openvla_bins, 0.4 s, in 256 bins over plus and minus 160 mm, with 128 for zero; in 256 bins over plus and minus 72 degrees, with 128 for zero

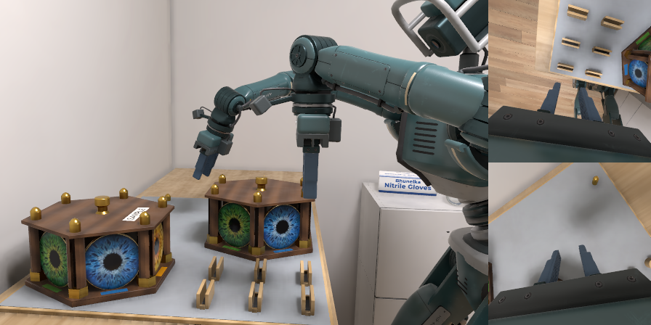R -111 27 1269, -36 87 35, 45 -16 88, 36. L 106 41 771, -1 99 16, 9 -16 98, 36. Base. Camera 373, 1 -99 -17

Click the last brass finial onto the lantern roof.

94 146 194 135 133 141 83 128 128 128 128 128 128 83 128 128 128
